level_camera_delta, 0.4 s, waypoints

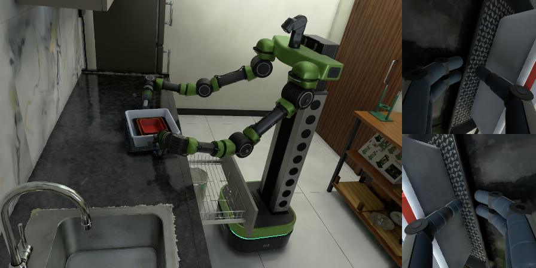R -243 824 1580, -1 79 -61, -7 60 79, 17, tips 0 -18 146, 12 16 147, -12 16 147. L -133 824 1243, -37 79 49, -41 -61 68, 17, tips 0 17 145, 12 -17 147, -12 -17 147. Base. Camera 1709, 6 50 86, 99 -11 0

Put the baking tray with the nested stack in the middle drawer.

R502504494499500500490t500509500i500497499m500499500 L498503505500500500490t500491500i500503500m500501500 B500500500
